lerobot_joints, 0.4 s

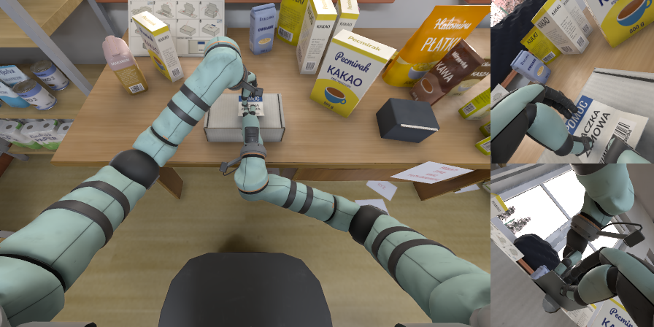R joints 44 19 -57 106 -35 -89 104, 557 -12 855, 88 -5 -47, 47 0 88, 0, tips 13 35 104, 18 44 104, 4 44 105. L joints 67 13 -27 83 56 -101 58, 629 -10 848, 0 -5 -100, -94 35 -2, 40, tips 13 -13 104, 18 -66 105, 3 -66 105. Torso joints 158. Base. Head 0 48. Camera 192 0 1250, 47 0 -88, 0 -100 0
{"right_j1.pos": 43.6, "right_j2.pos": 18.9, "right_j3.pos": -57.2, "right_j4.pos": 106.0, "right_j5.pos": -34.9, "right_j6.pos": -89.1, "right_j7.pos": 104.1, "right_grip.pos": 0, "right_thumb_x.pos": 13.2, "right_thumb_y.pos": 35.3, "right_thumb_z.pos": 103.7, "right_index_x.pos": 18.4, "right_index_y.pos": 43.7, "right_index_z.pos": 104.2, "right_middle_x.pos": 3.9, "right_middle_y.pos": 44.3, "right_middle_z.pos": 104.5, "left_j1.pos": 67.0, "left_j2.pos": 13.5, "left_j3.pos": -27.3, "left_j4.pos": 82.6, "left_j5.pos": 55.9, "left_j6.pos": -100.5, "left_j7.pos": 58.0, "left_grip.pos": 49, "left_thumb_x.pos": 12.7, "left_thumb_y.pos": -13.3, "left_thumb_z.pos": 104.3, "left_index_x.pos": 17.7, "left_index_y.pos": -65.5, "left_index_z.pos": 105.3, "left_middle_x.pos": 3.4, "left_middle_y.pos": -65.9, "left_middle_z.pos": 105.0, "t1.pos": 158.1, "forward.pos": 0.0, "left.pos": 0.0, "turn_left.pos": 0.0, "pan.pos": 0.1, "tilt.pos": 48.1}

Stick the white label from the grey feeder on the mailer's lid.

{"right_j1.pos": 43.6, "right_j2.pos": 18.8, "right_j3.pos": -57.2, "right_j4.pos": 105.8, "right_j5.pos": -34.9, "right_j6.pos": -89.0, "right_j7.pos": 104.2, "right_grip.pos": 0, "right_thumb_x.pos": 14.0, "right_thumb_y.pos": 44.6, "right_thumb_z.pos": 100.3, "right_index_x.pos": 17.3, "right_index_y.pos": 36.3, "right_index_z.pos": 100.8, "right_middle_x.pos": 4.1, "right_middle_y.pos": 40.3, "right_middle_z.pos": 102.5, "left_j1.pos": 66.0, "left_j2.pos": 13.5, "left_j3.pos": -27.8, "left_j4.pos": 82.1, "left_j5.pos": 54.8, "left_j6.pos": -98.3, "left_j7.pos": 57.0, "left_grip.pos": 50, "left_thumb_x.pos": 12.8, "left_thumb_y.pos": -13.1, "left_thumb_z.pos": 104.3, "left_index_x.pos": 17.6, "left_index_y.pos": -65.1, "left_index_z.pos": 105.5, "left_middle_x.pos": 3.4, "left_middle_y.pos": -65.2, "left_middle_z.pos": 105.2, "t1.pos": 157.9, "forward.pos": 0.1, "left.pos": 0.0, "turn_left.pos": 0.0, "pan.pos": 0.2, "tilt.pos": 48.1}
